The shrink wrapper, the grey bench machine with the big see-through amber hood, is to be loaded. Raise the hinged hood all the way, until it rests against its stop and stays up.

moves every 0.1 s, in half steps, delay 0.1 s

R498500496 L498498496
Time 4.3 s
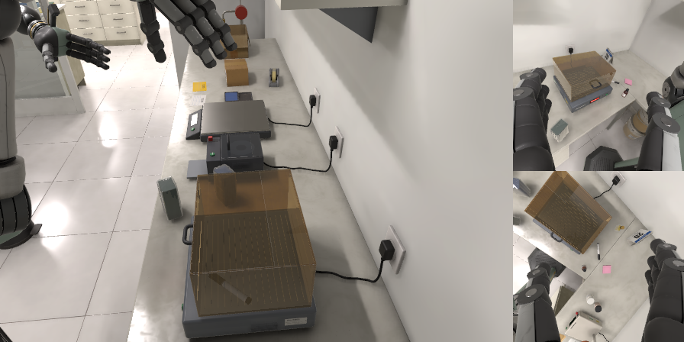C536 R472541381534594503573476436126t500425645i523574647m500574647r477574647e391527396 L382576473577532444446486417126t500576645i523426647m500426647r477426647e268598532

R497504492497500503500t500503500i500496500m500496500r500496500
R493512483491502508500t500507500i500493500m500493500r500493500e496500502
R491522474483502517500t500510500i500490500m500490500r500490500e495502509 L498500499
R486530464476498524500t500510500i500490500m500490500r500490500
R486536458471490530500t500509499i500490499m500490499r500490499
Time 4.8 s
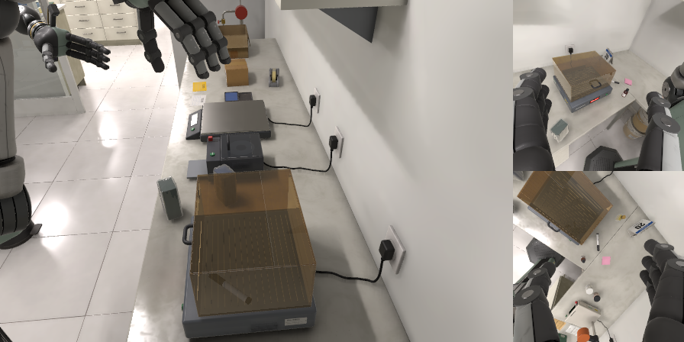C536 R471545377525597494575477438114t500433646i523564647m500564647r477564647e390527397 L382576473577532444446486417126t500576645i523426647m500426647r477426647e268598532

R490540457468480536500t500507499i500490499m500490499r500490499
R493540459470468540500t500506500i500490500m500490500r500490500
R493538462473460540500t500506500i500489500m500489500r500489500
R494534468476454543500t500508500i500489500m500489500r500489500
R494528473480450544500t500509500i500488500m500488500r500488500
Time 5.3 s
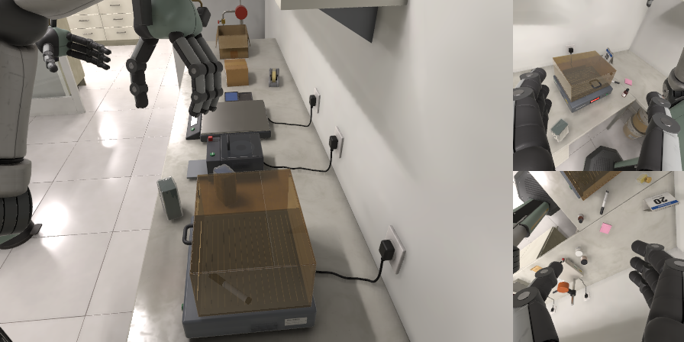C536 R468556366493594468595497470085t500444645i523547647m500547647r477547647e396534409 L382576473577532444446486417126t500576645i523426647m500426647r477426647e268598532

R496524480482448548500t500509500i500488500m500488500r500488500
R496518486483452546500t500509500i500488500m500488500r500488500
R498516493486454549500t500510500i500488500m500488500r500488500
R500512494486454552500t500510500i500488500m500488500r500488500
R500510494487458555500t500510500i500488500m500488500r500488500
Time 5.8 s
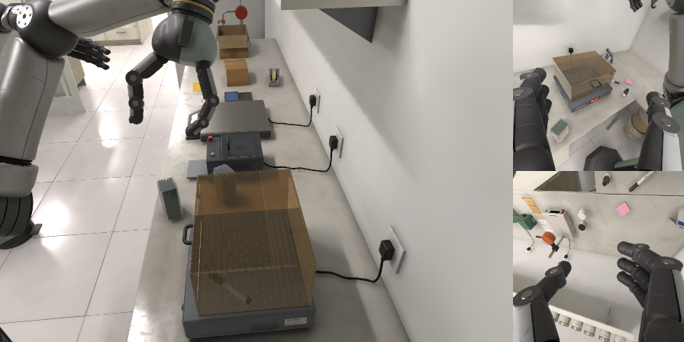C536 R467561363471580447590541512055t500456645i523529647m500529647r477529647e403544420 L382576473577532445446486417126t500576645i523426647m500426647r477426647e267598532

R498508496488462556500t500510500i500495500m500495500r500495500 L498498496
R500508497488466559500t500511500i500495500m500495500r500495500
R500506497488470559500t500512499
R500506497490474560500t500512499
R500506500490478563500t500505499i500497500m500497500r500497500
